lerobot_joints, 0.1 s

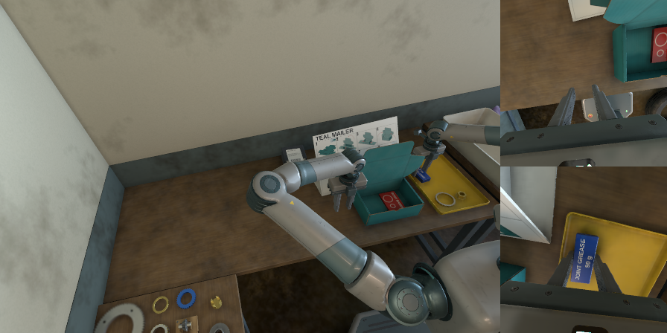R joints 97 40 -110 84 -83 75 -143, 683 -298 20, 0 0 -100, 9 -100 0, 45. L joints 119 43 -112 125 107 -77 76, 484 194 162, 0 0 -100, 0 -100 0, 39. Torso joints 597. Base. Camera -129 569 1101, 71 -4 -71, -17 -98 -11
{"right_j1.pos": 96.9, "right_j2.pos": 40.3, "right_j3.pos": -109.7, "right_j4.pos": 84.3, "right_j5.pos": -83.3, "right_j6.pos": 75.4, "right_j7.pos": -143.1, "right_grip.pos": 35, "left_j1.pos": 119.2, "left_j2.pos": 42.9, "left_j3.pos": -111.6, "left_j4.pos": 124.6, "left_j5.pos": 106.9, "left_j6.pos": -77.4, "left_j7.pos": 75.8, "left_grip.pos": 30, "t1.pos": 597.1, "forward.pos": 0.0, "left.pos": 0.0, "turn_left.pos": 0.0}

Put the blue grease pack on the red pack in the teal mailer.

{"right_j1.pos": 97.1, "right_j2.pos": 40.5, "right_j3.pos": -109.7, "right_j4.pos": 84.7, "right_j5.pos": -83.4, "right_j6.pos": 75.5, "right_j7.pos": -142.9, "right_grip.pos": 33, "left_j1.pos": 119.2, "left_j2.pos": 42.9, "left_j3.pos": -111.6, "left_j4.pos": 124.6, "left_j5.pos": 106.9, "left_j6.pos": -77.4, "left_j7.pos": 75.8, "left_grip.pos": 30, "t1.pos": 597.1, "forward.pos": 0.0, "left.pos": 0.0, "turn_left.pos": 0.0}
